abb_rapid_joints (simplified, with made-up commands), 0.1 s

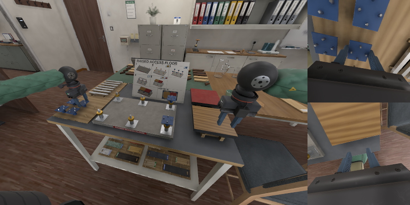R joints 101 62 -87 139 -77 94 -100, 499 -219 123, 0 0 -100, -3 -100 0, 42. L joints 103 88 -103 111 90 -90 -70, 604 628 22, 0 0 -100, 100 -3 0, 55. Torso joints 520. Base. Camera 144 21 454, 78 17 -60, 21 -98 0
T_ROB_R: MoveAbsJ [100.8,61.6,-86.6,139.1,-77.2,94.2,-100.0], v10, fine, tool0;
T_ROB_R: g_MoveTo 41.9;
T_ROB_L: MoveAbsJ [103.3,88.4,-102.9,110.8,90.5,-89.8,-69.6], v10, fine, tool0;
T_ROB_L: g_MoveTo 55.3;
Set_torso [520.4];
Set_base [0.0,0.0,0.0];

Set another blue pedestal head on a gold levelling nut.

T_ROB_L: MoveAbsJ [103.5,88.4,-102.6,110.8,90.6,-90.3,-69.6], v20, fine, tool0;
T_ROB_L: g_MoveTo 45.2;
